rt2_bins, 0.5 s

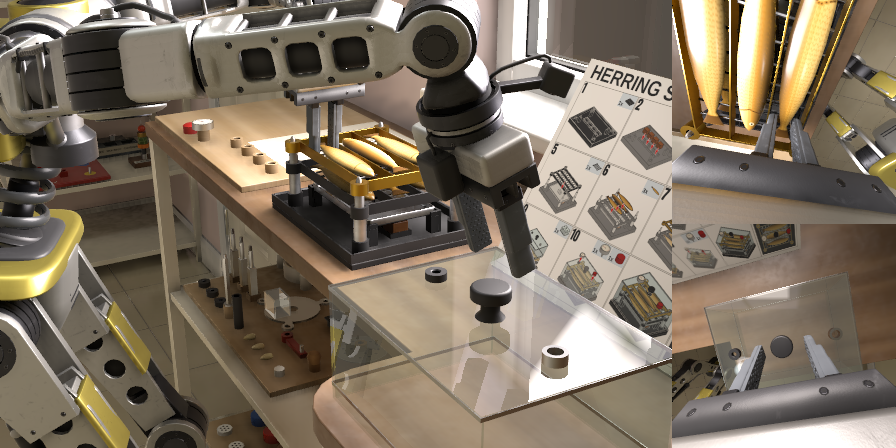R 536 -535 201, 28 12 -95, 39 -92 0, 55. L 400 85 118, -4 10 -99, -92 -40 0, 20. Base. Camera 365 -1313 539, 3 93 -37, 100 -5 -3

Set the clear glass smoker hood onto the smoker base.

0 127 132 97 129 127 128 128 116 151 162 126 127 128 131 128 128 128
